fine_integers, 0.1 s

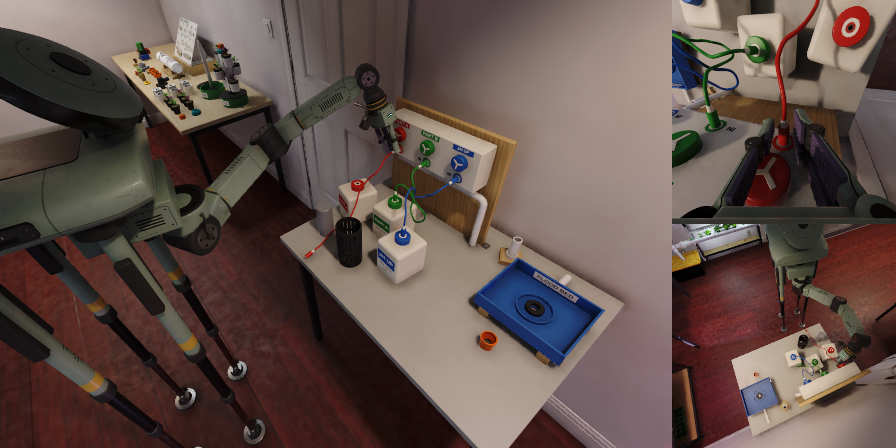R 905 69 277, 25 -26 -93, -18 94 -30, 24. Base. Camera 316 -769 864, 29 68 -67, 89 -45 -7
90450,6861,27651,-3147,28652,-4205,2427,0,0,0

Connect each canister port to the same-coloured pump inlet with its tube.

90252,6890,28052,-3144,28650,-4207,2426,11,1,0
